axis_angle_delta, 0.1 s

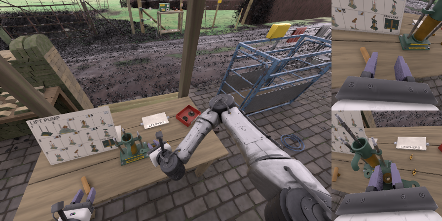R 454 -178 982, 87 -9 -48, -10 -99 0, 22. L 513 164 883, 76 -53 -37, -57 -82 0, 43. Base. Camera 219 -53 1521, 50 -45 -74, -66 -75 0

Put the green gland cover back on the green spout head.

right position: 2.4 3.4 5.5; rotation: -0.09 -0.11 0.99 3.5; gripper: 0.0
left position: 0.0 0.0 0.0
base: 0.0 0.0 0.0
